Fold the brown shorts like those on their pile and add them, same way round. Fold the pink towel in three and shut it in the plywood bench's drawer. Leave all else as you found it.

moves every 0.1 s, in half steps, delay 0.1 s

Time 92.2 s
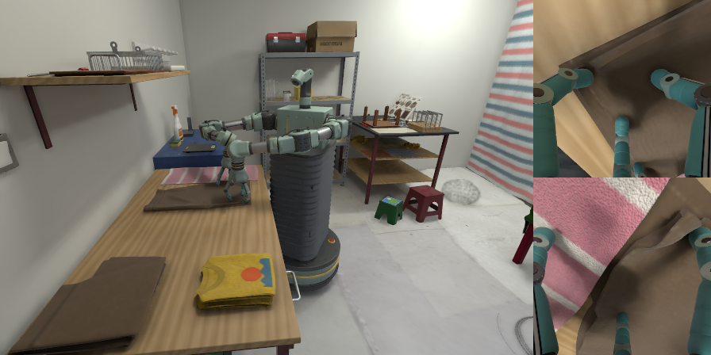C523 R453640580497599513515513402142t500418646i571541646m429541647e418581632 L470641529500600500404500473070t500543646i537479646m463479646e540573528

R502498539
R500498538
R500498538
R501498537
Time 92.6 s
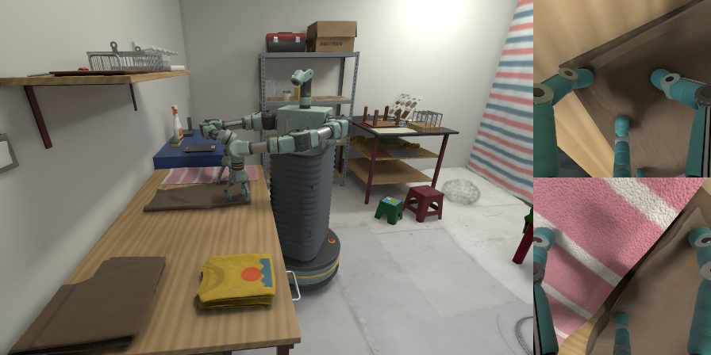C523 R453640586497599513515513402142t500418646i571541646m429541647e417581638 L470641529500600500404500473070t500543646i537479646m463479647e540573528

R501496532m500499499 Lt500500501
R500496525 Li504496502m499500500
R501494516m499500500
R502492510m499501500
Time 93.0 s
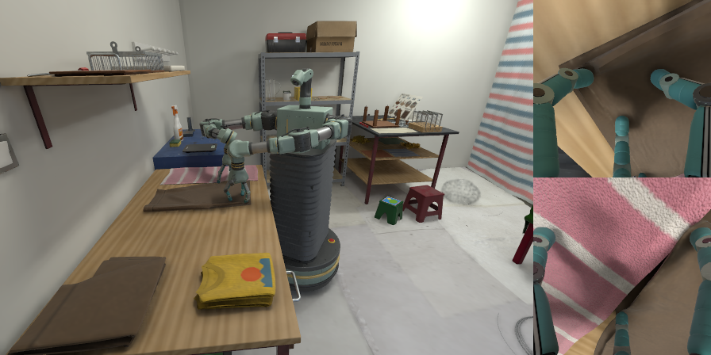C523 R453640590498599513515513402142t500418646i571542646m429540646e417581642 L470641529500600500404500473070t500543647i537479647m463479647e540573528

R503486506500500500500i499498501e498486504
R503482504
R503476504 Li505496501
R503472504 Li505496500
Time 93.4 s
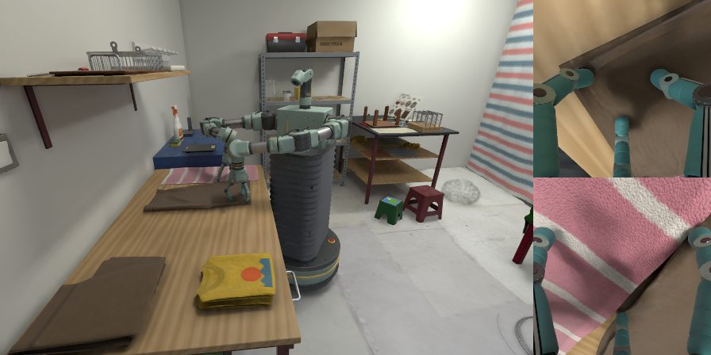C523 R453638591498599513515513402142t500418646i571541647m428541646e417579643 L470641529500600500404500473070t500543647i537479647m463478647e540573528

R501468503i500500499
R501464503
R502460501
R504458502i501501500 Lt500501499
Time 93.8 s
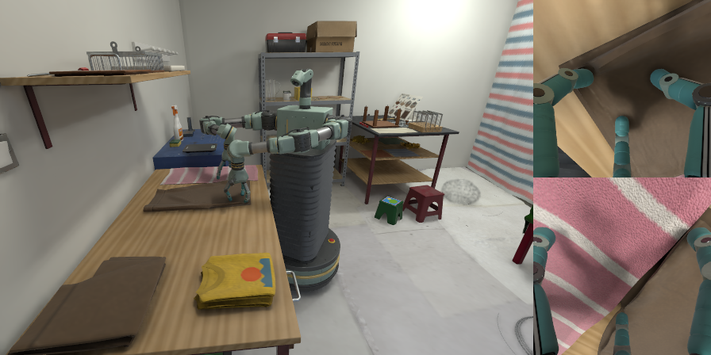C523 R452633592498599513515513402142t500418646i570540646m428541646e417576643 L470641529500600500404500473070t500543647i537478647m463478647e540573528

R504458502
R502468501
hold
hold
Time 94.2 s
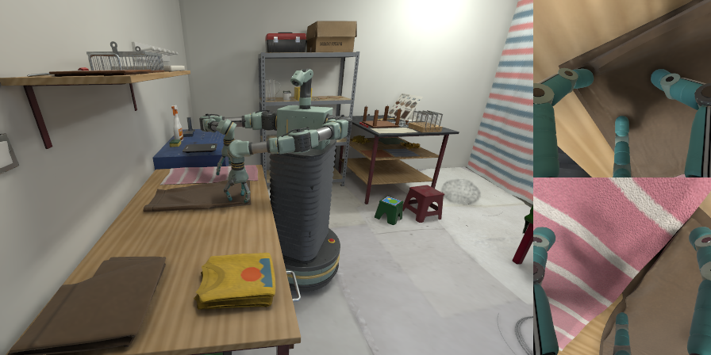C523 R453628592498599513515513402142t500418646i571541646m428541646e417574643 L470641529500600500404500473070t500543646i537478647m463478647e540573528

Lt500500501
hold
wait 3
R504482502498492499500t500503501i496498502m504498502 L504480500t500502500i506495501m498500500
R504466502495484497500t500508503i490494504m511494504 L504458500t500503500i507495501m497499500
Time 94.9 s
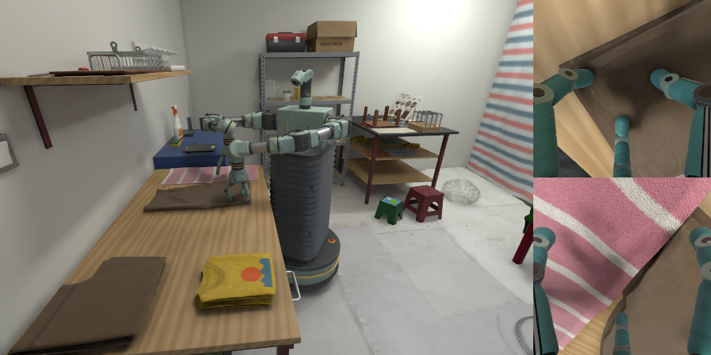C523 R452627592498599513516513402142t500418647i570541647m429541647e417574643 L470641529500600500404500473071t500543647i538478647m463479647e540573528

R504456502491476495500t500504501i496497502m505497502 L504440500t500503500m496499500
R504456502488474496500t500510503i487492504m513492504 L504434502i503498500m498499500
R504466502490470497500t500499499i503502499m497502499 L504444502500496500500i498502499
R502478501493468496500t500505501i493496501m507496501 L504460502502490501500t500501500m500499500
